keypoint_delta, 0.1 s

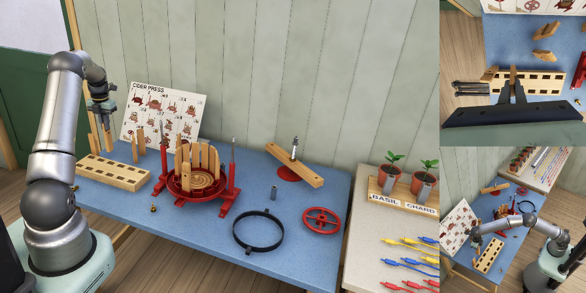R -473 644 1237, 0 100 0, 96 0 -29, 9. Base. Camera 832, 1 51 86, 100 -2 0

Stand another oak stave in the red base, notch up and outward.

R514450475509500496492500502 B500500500
